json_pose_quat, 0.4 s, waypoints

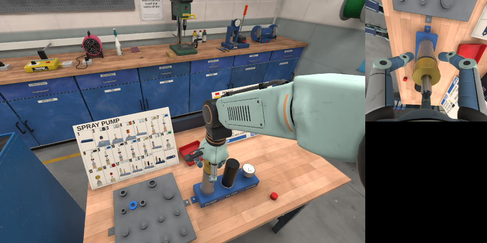R 409 126 177, 1 0 -100, 100 -1 1, 58, tips 0 -37 146, 32 19 146, -32 19 146. Base. Camera 62 213 669, 78 2 -62, 3 -100 0
{"arm": {"position": [0.409, 0.126, 0.177], "rotation": [0.003, 0.711, 0.704, 0.003], "gripper": 0.058, "thumb": [0.000, -0.037, 0.146], "index": [0.032, 0.019, 0.146], "middle": [-0.032, 0.019, 0.146]}, "base": [0.000, 0.000, 0.000]}

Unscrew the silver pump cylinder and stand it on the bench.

{"arm": {"rotation": [0.002, 0.945, 0.328, 0.004], "thumb": [0.000, -0.038, 0.146], "index": [0.032, 0.019, 0.147], "middle": [-0.033, 0.018, 0.146]}}
